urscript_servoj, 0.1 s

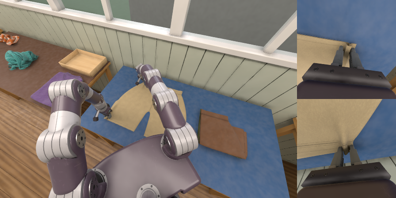R joints 6 78 7 41 -23 39 58, 671 -311 819, 26 -27 -93, 74 67 1, 23. L joints -13 52 16 90 0 23 -35, 468 90 814, -1 0 -100, 75 66 -1, 23. Torso joints 725. Base. Head -25 56. Camera 6 -30 1589, 51 -24 -83, -42 -91 0
servoj([0.1096, 1.3669, 0.1173, 0.7212, -0.3990, 0.6725, 1.0105]) # right
rq_move(191) # right
servoj([-0.2353, 0.9014, 0.2823, 1.5635, 0.0081, 0.4023, -0.6159]) # left
rq_move(192) # left
set_torso([0.725])
set_base([0.000, 0.000, 0.0000])
set_head([-0.4349, 0.9769])

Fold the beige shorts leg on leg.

servoj([0.1090, 1.3793, 0.1130, 0.7112, -0.3988, 0.6756, 1.0095]) # right
rq_move(212) # right
servoj([-0.2338, 0.9072, 0.2837, 1.5602, 0.0078, 0.3996, -0.6173]) # left
rq_move(209) # left
set_base([0.000, 0.000, 0.0006])
